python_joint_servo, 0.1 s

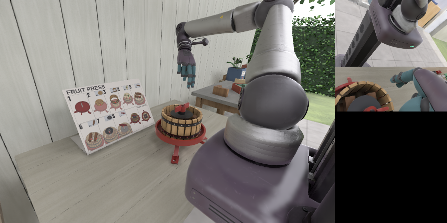R joints 71 54 70 77 153 -110 41, 409 -223 1080, 2 0 -100, -75 67 -1, 96, tips 15 -12 123, 24 106 124, 6 107 126, -10 40 66, -21 39 60. Torso joints 717. Base. Camera 30 362 1233, 58 -70 -41, -75 -66 6
arm.servo_j([1.240, 0.944, 1.225, 1.349, 2.676, -1.917, 0.714])
arm.gripper.move(0.096)
arm.move_thumb(0.015, -0.012, 0.123)
arm.move_index(0.024, 0.106, 0.124)
arm.move_middle(0.006, 0.107, 0.126)
arm.move_ring(-0.010, 0.040, 0.066)
arm.move_little(-0.021, 0.039, 0.060)
torso.move(0.717)
base.move(0.000, 0.000, 0.000)

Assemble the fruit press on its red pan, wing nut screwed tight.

finish()
